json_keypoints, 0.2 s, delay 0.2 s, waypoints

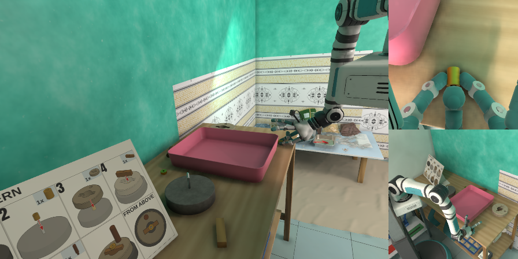R 488 -262 14, 73 37 -57, -14 -74 -66, 87, tips 0 -119 128, 110 -36 130, 10 10 148, 13 -17 93, -12 -6 148. Base. Camera 34 729 489, 69 -63 -34, -70 -71 -10
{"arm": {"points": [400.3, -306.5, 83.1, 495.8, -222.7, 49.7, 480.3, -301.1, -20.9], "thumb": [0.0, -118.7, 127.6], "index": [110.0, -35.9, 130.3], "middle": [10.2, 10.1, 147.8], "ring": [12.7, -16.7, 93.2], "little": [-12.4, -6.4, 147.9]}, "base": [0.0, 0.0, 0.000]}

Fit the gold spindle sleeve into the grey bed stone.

{"arm": {"points": [400.4, -306.2, 93.3, 494.8, -228.1, 54.7, 481.3, -295.7, -6.0], "thumb": [0.0, -118.8, 127.4], "index": [111.5, -36.4, 128.8], "middle": [0.3, 3.3, 142.4], "ring": [12.7, -17.0, 93.9], "little": [-4.4, 1.6, 142.9]}}
